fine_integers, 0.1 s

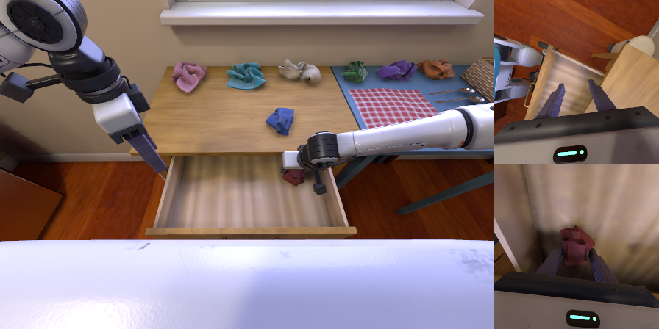R 456 -168 727, 34 0 -94, 0 100 0, 63. L 366 214 945, -3 -1 -100, 83 56 -3, 61. Base. Head 0 58. Camera 139 0 1272, 53 0 -85, 0 -100 0
45594,-16755,72734,13,27914,1,6255,36551,21423,94489,-14682,-27473,322,6086,0,0,0,-8,10131

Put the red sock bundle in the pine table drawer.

45453,-16775,73395,18,27914,13,9504,36554,21427,94486,-14682,-27473,322,6086,3,0,0,-10,10131
